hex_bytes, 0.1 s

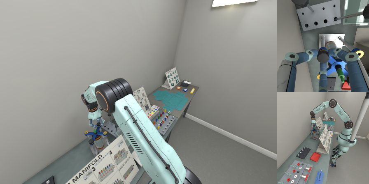R -312 594 479, 0 100 0, 28 0 -96, 29, tips 0 -23 146, 20 11 146, -19 12 147. Base. Camera 804, 0 53 85, 100 0 0

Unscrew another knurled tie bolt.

800800800806802AACB7C80080080080C804808800800800800800800
